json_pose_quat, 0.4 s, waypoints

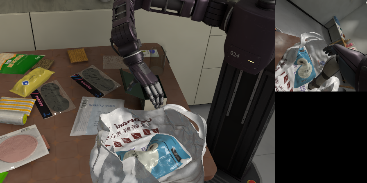R 487 -154 1022, 18 1 -98, -10 99 0, 81, tips 12 -17 100, 18 98 99, 3 98 100, -11 96 98, -24 94 82. Base. Camera 1134 292 1720, -61 -45 -65, -63 78 6
{"arm": {"position": [0.487, -0.154, 1.022], "rotation": [0.091, -0.050, 0.995, 0.003], "gripper": 0.081, "thumb": [0.012, -0.017, 0.100], "index": [0.018, 0.098, 0.099], "middle": [0.003, 0.098, 0.100], "ring": [-0.011, 0.096, 0.098], "little": [-0.024, 0.094, 0.082]}, "base": [0.000, 0.000, 0.000]}

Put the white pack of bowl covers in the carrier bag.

{"arm": {"position": [0.477, -0.320, 1.004], "rotation": [0.080, 0.170, 0.982, -0.016], "thumb": [0.013, -0.024, 0.095], "index": [0.018, 0.103, 0.095], "middle": [0.003, 0.103, 0.097], "ring": [-0.011, 0.104, 0.094], "little": [-0.024, 0.100, 0.076]}}
